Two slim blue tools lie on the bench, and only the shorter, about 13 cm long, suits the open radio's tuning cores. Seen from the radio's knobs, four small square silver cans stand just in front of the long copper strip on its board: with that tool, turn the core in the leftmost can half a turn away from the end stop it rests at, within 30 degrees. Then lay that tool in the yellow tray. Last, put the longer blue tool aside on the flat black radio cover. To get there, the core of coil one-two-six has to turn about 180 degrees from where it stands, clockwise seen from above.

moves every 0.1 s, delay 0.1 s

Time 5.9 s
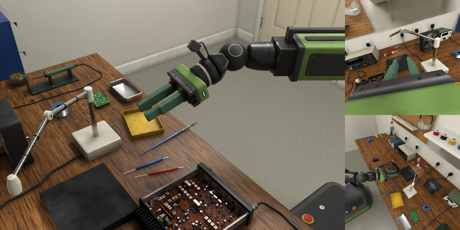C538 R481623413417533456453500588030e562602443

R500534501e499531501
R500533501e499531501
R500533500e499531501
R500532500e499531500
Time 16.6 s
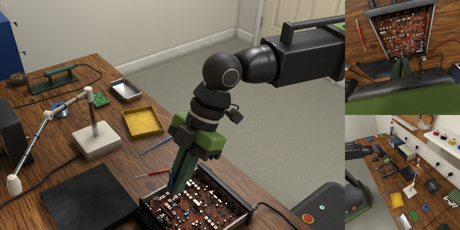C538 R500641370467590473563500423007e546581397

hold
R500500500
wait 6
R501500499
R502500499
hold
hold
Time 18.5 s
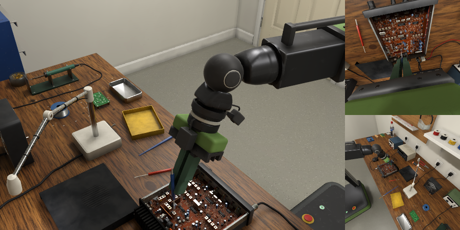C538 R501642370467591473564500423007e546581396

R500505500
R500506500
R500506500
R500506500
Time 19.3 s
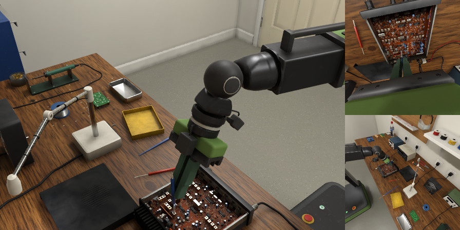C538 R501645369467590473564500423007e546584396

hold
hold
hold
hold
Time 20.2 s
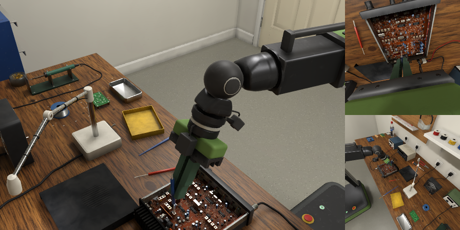C538 R501645369467591474563501422007e546584396

R499501499500517499500
R499501499500521499500
R500501499500524499500
R499501499500525499500
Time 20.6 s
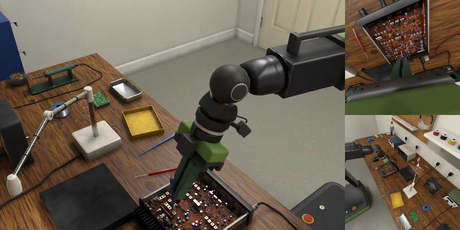C538 R501645369463591481548501412007e548584392

R499501499500526499500
R499501499500526499500
R499501499500526499500
R499501499500525499500
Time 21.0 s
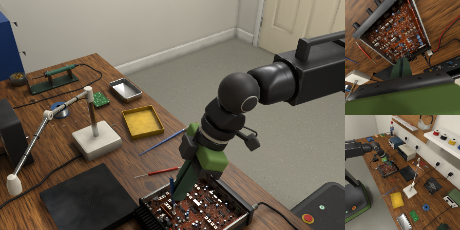C538 R501645369459591491522501402007e551584386

R499501499500525499500
R499501499499526499500
R499501499499526499500
R499501499499526499500
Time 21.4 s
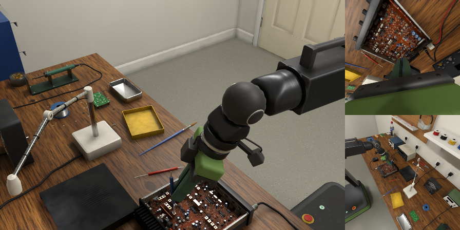C538 R501645369458591502498501400007e551584379

R499501499500526499500
R498501499500526499500
R498501499500526499500
R499501499499526500500
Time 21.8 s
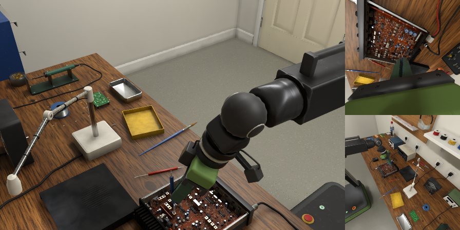C538 R501645368461591515467501406007e549584372

R499501500499525500500
R499501500499525500500
R499501500499526500500
R498501499500526499500
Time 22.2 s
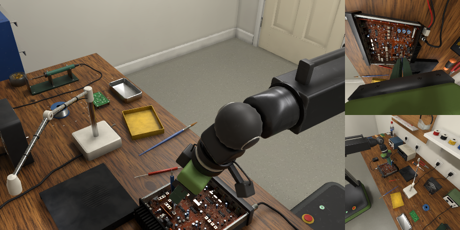C538 R501645368465591524443500418007e546584366

R498501499500526499500
R498501499500526500500
R498501500499526500500
R498501500499526500500
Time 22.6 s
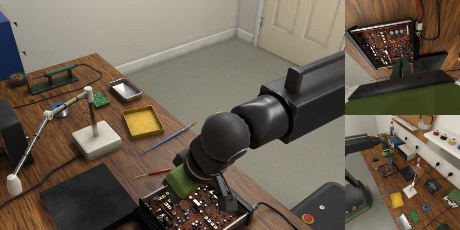C538 R501645368474591533422501437007e540584359

R498501500499525500500
R498501500500525500500
R498501500500525500500
R498501500500526500500
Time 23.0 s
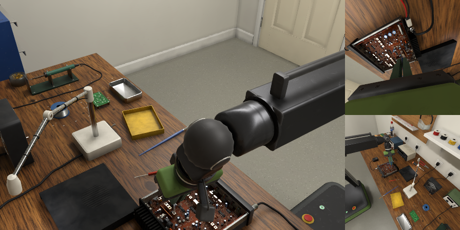C538 R501645368483591538409500458007e533584355

R498501501499526500500
R498501501499526500500
R499501501499526501500
R498501501500526500500
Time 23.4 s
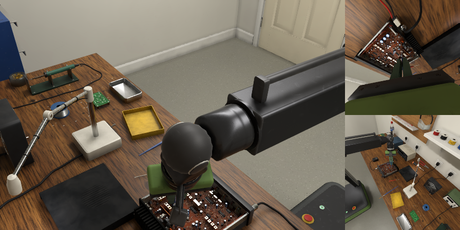C538 R500645368495591541401501488007e525584353

R498501501500526500500
R498501501500526500500
R498501501500525500500
R499501500500525501500
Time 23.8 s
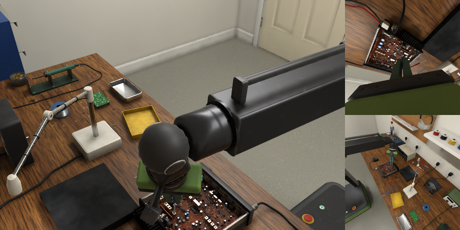C538 R500645368507591541401501516007e517584352

R499501501500526501500
R499501501500526501500
R498501501500526500500
R498500501500524500500
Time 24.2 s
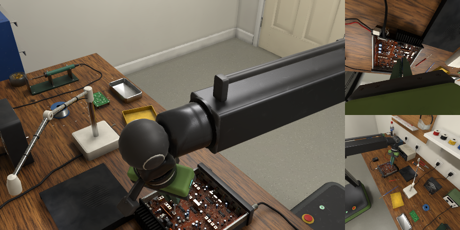C538 R500645368518591538409500542007e510584354

R498500501500523500500
R499500501500519501500
R499500501500515501500
R499500501500510501500
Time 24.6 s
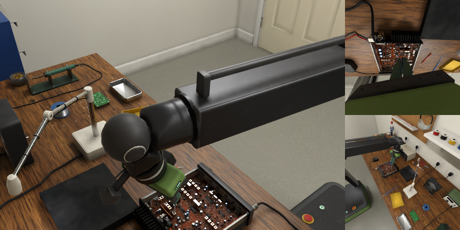C538 R500645368526591533420501560007e504584357

hold
hold
hold
hold
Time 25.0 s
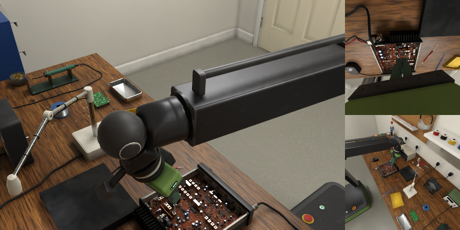C538 R499645368528591531426500567007e502584358

hold
R499495501e501495501
R499487501e501486501
R500477500e500478499
R500469500e499472498
R500468500e499470499
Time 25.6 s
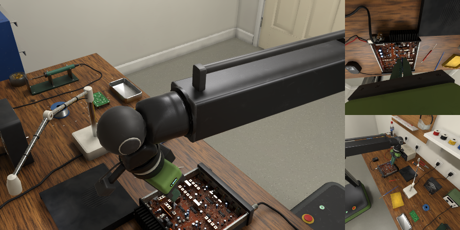C538 R499642368528591531426500567007e503581359

R500472500e500472500
R500481500e500481501
hold
hold
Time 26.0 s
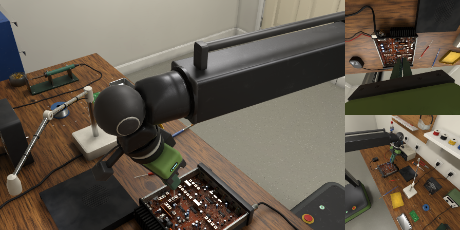C538 R499633368528591531426500567007e503572359

hold
hold
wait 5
R500500503499496500500
R499501507498491500500
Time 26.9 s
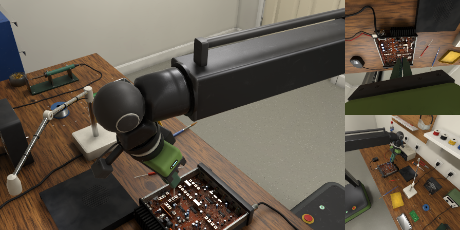C538 R499632368528591531426500567007e503571359

R496503514496483499500
R494504520494474499500
R491504528493462498500
R490504534493453497500
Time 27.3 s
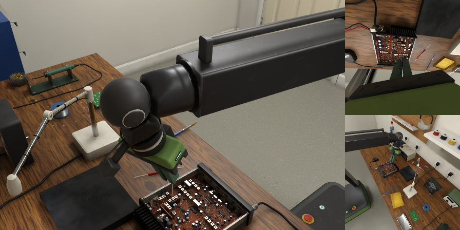C538 R498633372523592531414504551007e505572361

R488503539494446496500
R488502540496442496500
R488500541499441495500
R488498542501440494500
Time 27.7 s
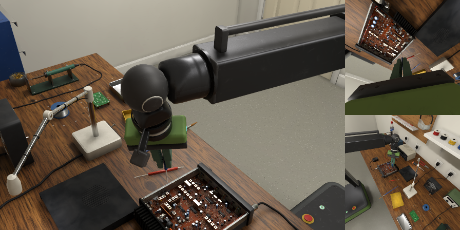C538 R495634384507594534401509496007e511572370

R487496542504440493500
R488494542507440493500
R488492542510441492500
R488491541513442492500
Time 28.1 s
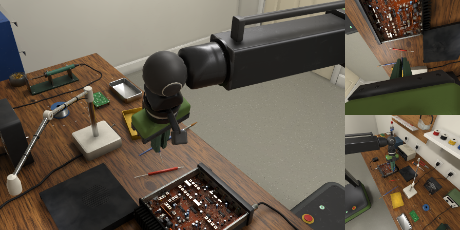C538 R491634396493593537419516443007e519572381

R488489540516442491500
R488488541518443491500
R489486541521444489500
R489485541523445489500
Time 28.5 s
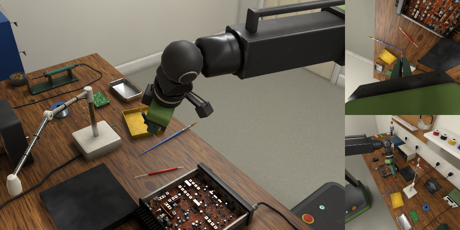C538 R487630410474588541477535409007e527572390

R489483540525446488500
R488482540527448487500
R489481540530449487500
R489480540532450486500
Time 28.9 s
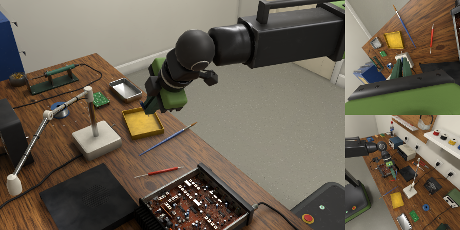C538 R484625423460581544534557425007e533571400

R490479540534452486500
R490477539535453485500
R490476539537455484500
R490476539539457484500
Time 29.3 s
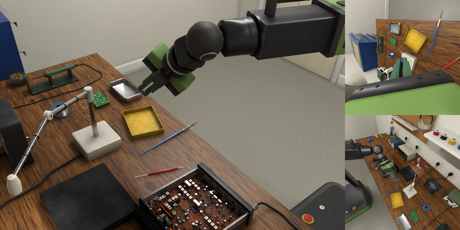C538 R480619435448571547571567477007e539572409

R490476538541459483500
R490476539542460483500
R491475538543462482500
R491475537542465483500
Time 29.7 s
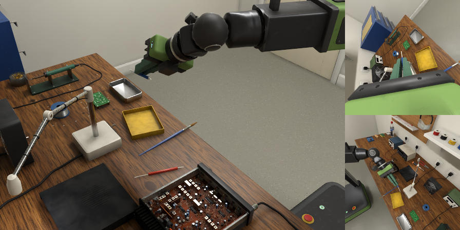C538 R477612448438560550578549539007e543572417

R492478532539470484500
R493481527533476487500
R495486519525483490500
R497489514517488493500
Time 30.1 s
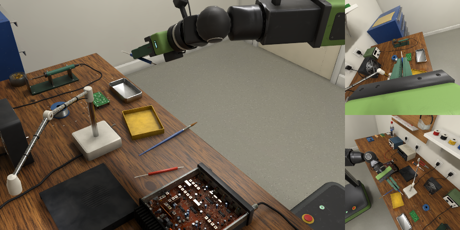C538 R475606456431552551567516573007e546572426

R499494507510493496500
hold
hold
R500500501
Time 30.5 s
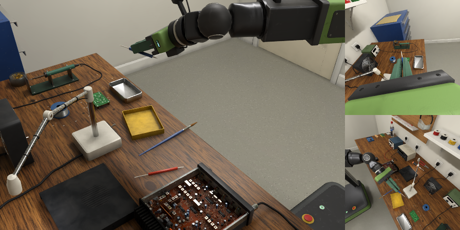C538 R474603460429548552559500581007e546571428

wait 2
R500502500
R500505500
R500510500e499511499
R500516500e499516499
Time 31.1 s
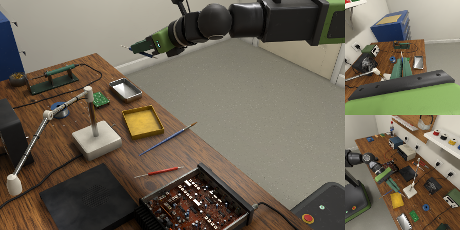C538 R474604460429548552559500581007e547572428

R500522500e499522499
R500529500e498526500
R499534500e497529500
R499537500e497530501
